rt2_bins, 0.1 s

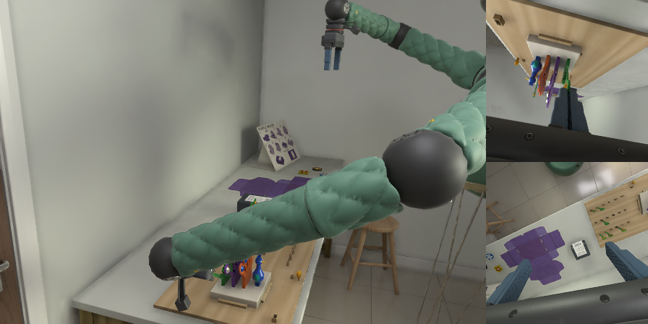R 633 -108 664, 0 0 -100, 0 100 0, 110. L 688 660 165, 15 -79 -59, 98 19 0, 2. Camera 198 1366 688, 46 -84 -26, -87 -49 3

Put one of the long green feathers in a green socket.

0 128 128 128 128 128 128 0 129 126 126 128 128 128 255
